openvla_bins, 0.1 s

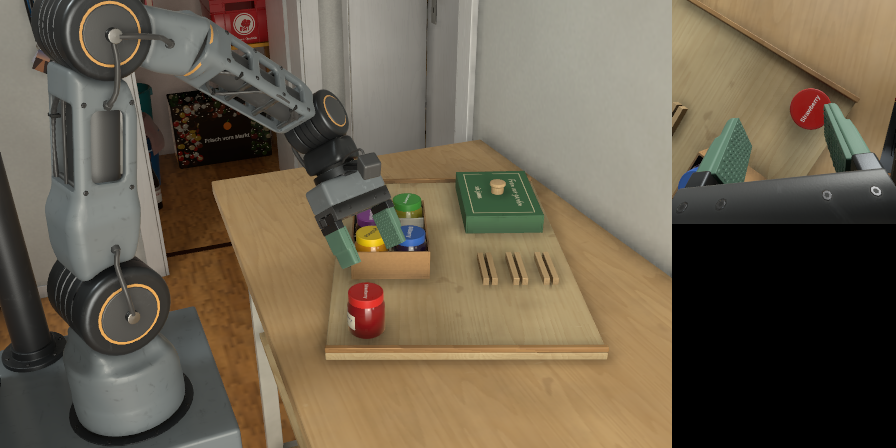R 48 32 997, 41 91 -5, -78 32 -53, 70. Camera 613, -4 -89 -46

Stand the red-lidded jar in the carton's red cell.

128 133 123 129 132 131 190
